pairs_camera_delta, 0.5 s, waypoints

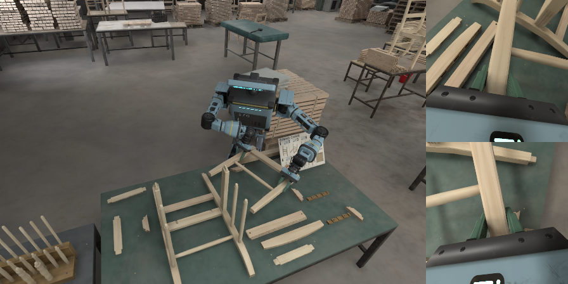R 189 111 1720, -35 88 31, -65 -47 60, 38. L 433 290 1490, -53 84 9, -65 -47 60, 38. Base. Camera 1917, 1 -79 -61

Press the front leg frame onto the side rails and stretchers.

R: position x=-138 y=-72 z=-128 rotation rx=-0.4 ry=-15.0 rz=-11.8 grip=-10 | L: position x=-58 y=-129 z=-48 rotation rx=+0.1 ry=-14.4 rz=-11.7 grip=-10 | base forward=+0 left=+0 turn_left=+0.0
